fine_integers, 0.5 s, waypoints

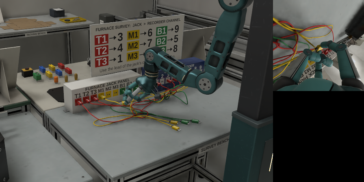R 418 225 76, 28 63 -72, 28 66 69, 25, tips 0 30 106, 14 8 149, -15 9 150. Base. Camera -776 1016 730, 76 -53 -39, -56 -82 3
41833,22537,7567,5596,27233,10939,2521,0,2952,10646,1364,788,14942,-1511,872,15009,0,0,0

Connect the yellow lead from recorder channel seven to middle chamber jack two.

45160,26583,7497,8329,25876,10376,1025,0,2994,10691,21,7,14229,15,-14,14193,-2,0,1
